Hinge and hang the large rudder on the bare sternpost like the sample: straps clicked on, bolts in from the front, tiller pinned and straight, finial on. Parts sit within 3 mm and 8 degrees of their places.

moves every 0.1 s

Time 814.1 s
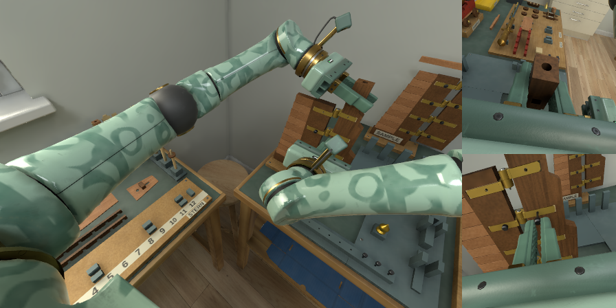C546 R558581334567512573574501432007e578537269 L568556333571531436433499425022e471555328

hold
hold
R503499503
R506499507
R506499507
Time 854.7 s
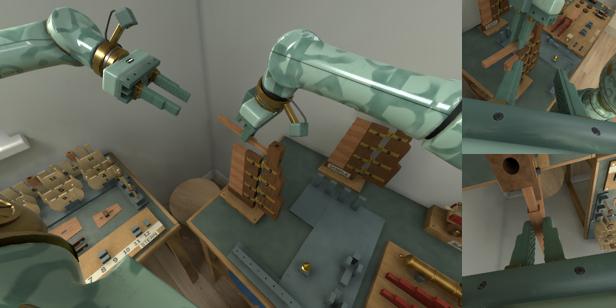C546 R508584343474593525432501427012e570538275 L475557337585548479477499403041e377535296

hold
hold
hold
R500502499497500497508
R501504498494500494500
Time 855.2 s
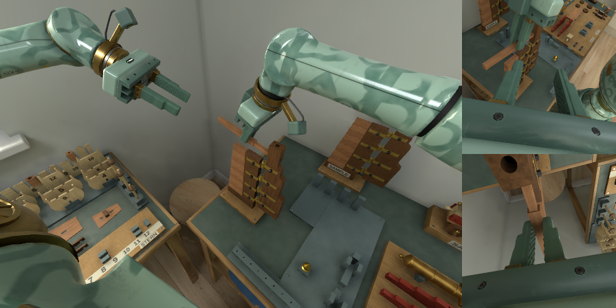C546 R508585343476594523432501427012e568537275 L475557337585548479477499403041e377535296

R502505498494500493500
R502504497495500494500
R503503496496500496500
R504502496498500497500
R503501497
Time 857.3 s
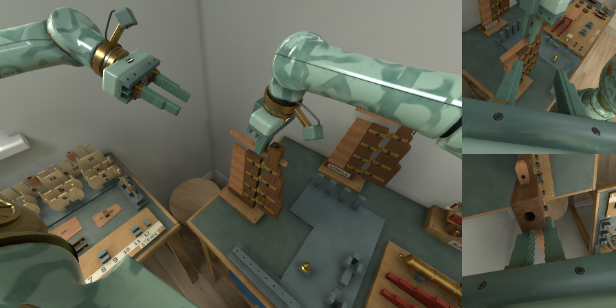C546 R517587335486598514431501427013e573536274 L475557337585548479477499403041e377535296

R501500498
hold
hold
R501500499500500500513
hold
hold
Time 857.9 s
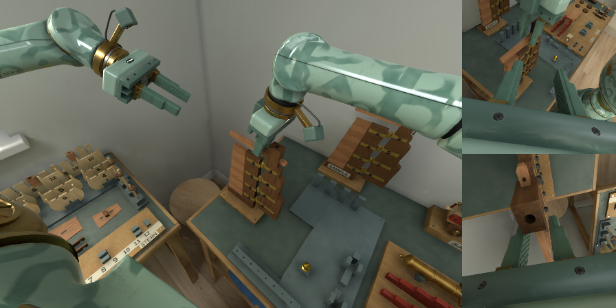C546 R517588335486598514431501427026e573536274 L475557337585548479477499403041e377535296

R500499499
R500497499
R500494499
R500491500
R500490500
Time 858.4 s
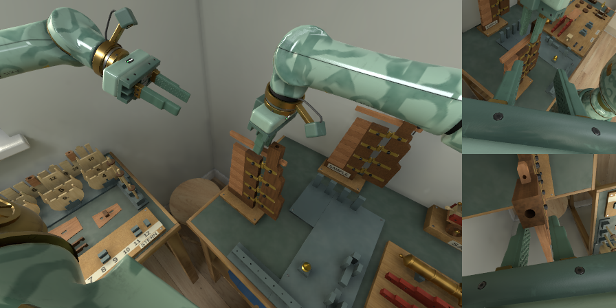C546 R517586335486598514431501427026e573534274 L475557337585548479477499403041e377535296

R500488500
R500486499
R501482495500498499500
R503477489499494499500
R507474479498487498497
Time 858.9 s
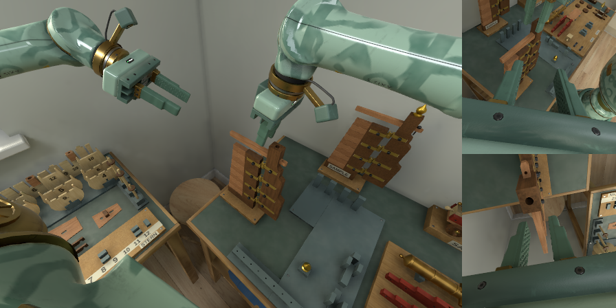C546 R517577333486598513434501425026e574529273 L475557337585548479477499403041e377535296

R511477468498480497500
R514481458497474495497
R517486451497471494500
R518490449497468494497
R517495450497467494500
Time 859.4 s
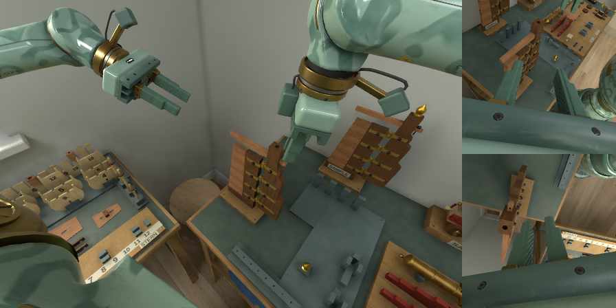C546 R525568309491600503481502402017e587524266 L475557337585548479477499403041e377535296

R515502456498467494500
R513511463499467495500
R511521470499467496500
R509529476499467497500
R507534480500467497500
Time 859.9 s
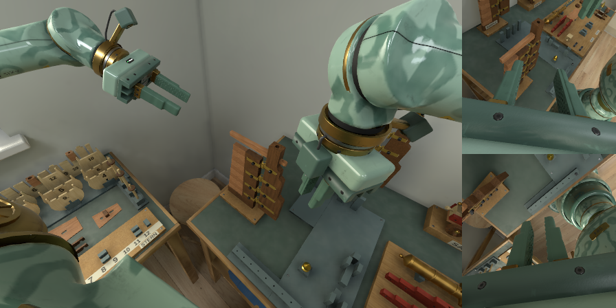C546 R531577293498600500539501408017e596531262 L475557337585548479477499403041e377535296

R506534482501467498500
R506534483501467498500
R506534483501467498500
R506535483501467498500e506544492
R506535483502468499500e506547488
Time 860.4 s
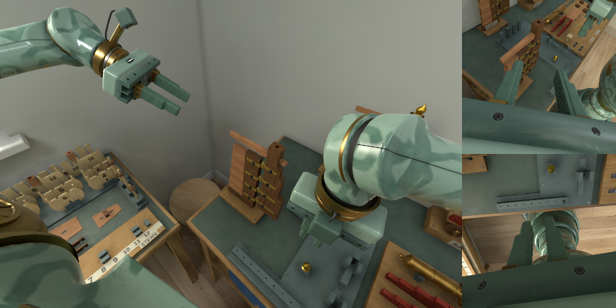C546 R535596284501600502585500447017e600552259 L475557337585548479477499403041e377535296

R505535483502468499500e505546485
R506534483502467499500e504545482
R505534483502467499500e503547477
R505535483503468499500
R505534483503468500500
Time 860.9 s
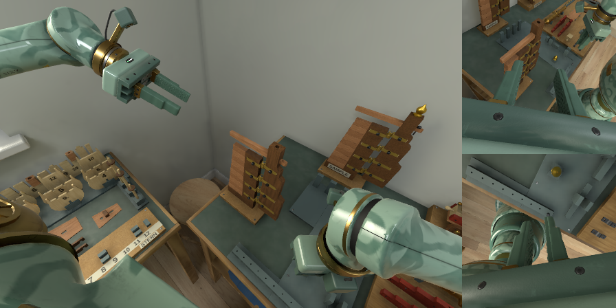C546 R537615275500600507600500504017e602577248 L475557337585548479477499403041e377535296

R505534483502467500500
R505534483502467500500e494548455
R505535483502467500500e490547449
R505535484502469501500e488541448
R505535485502472501500
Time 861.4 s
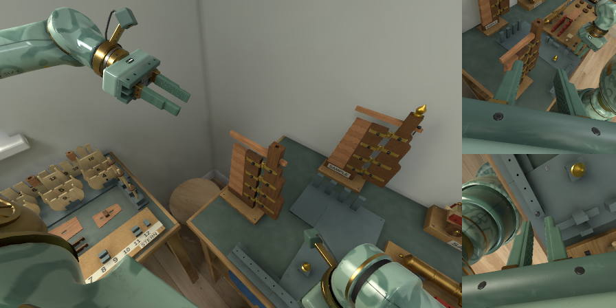C546 R540633267494600508581501558017e599600225 L475557337585548479477499403041e377535296

R503533488502478501500
R502529492502485500500
R501523495501491500500
R501516498
R500509500
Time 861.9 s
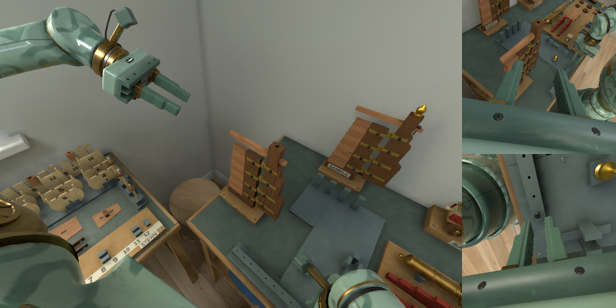C546 R541645264492599508568500573017e594608209 L475557337585548479477499403041e377535296

hold
hold
hold
R499506500e495504495
R499511500e493505492
R499510500500499501500e495504493
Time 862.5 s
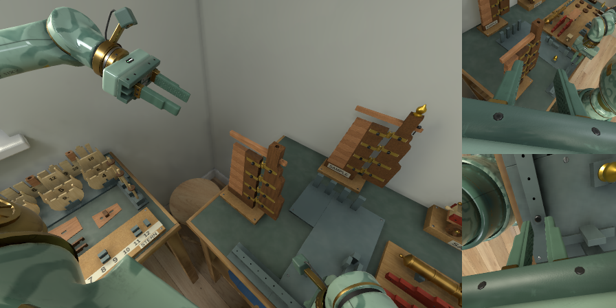C546 R541648264492599508568500573017e592610207 L475557337585548479477499403041e377535296

R499505500e499502497
hold
hold
R500500499
R500500499500500500484
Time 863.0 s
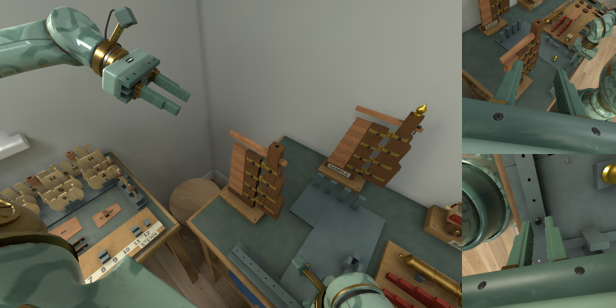C546 R540650264491599508568500574017e592610206 L475557337585548479477499403041e377535296

hold
R500500500
hold
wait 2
R500500500
R500498500500500500516
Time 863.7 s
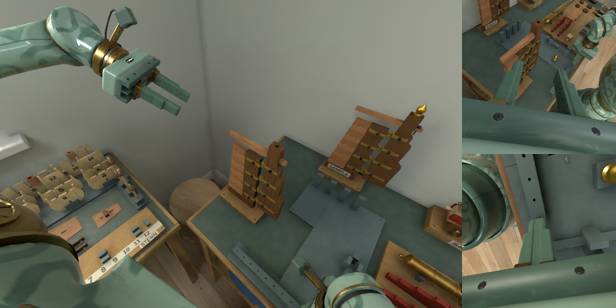C546 R540649264491599508568501574000e592610207 L475557337585548479477499403041e377535296

hold
hold
hold
hold
R500502500
R500504500
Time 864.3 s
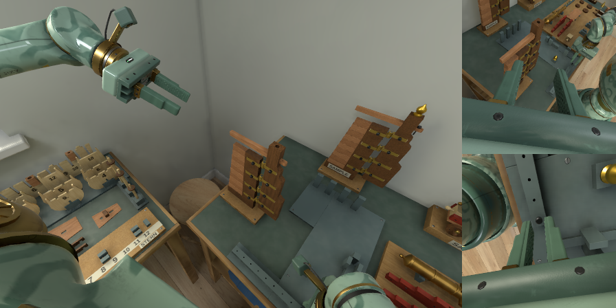C546 R540649264491599508568500574016e592610207 L475557337585548479477499403041e377535296

hold
R500501499
hold
hold
R500499500500500500484
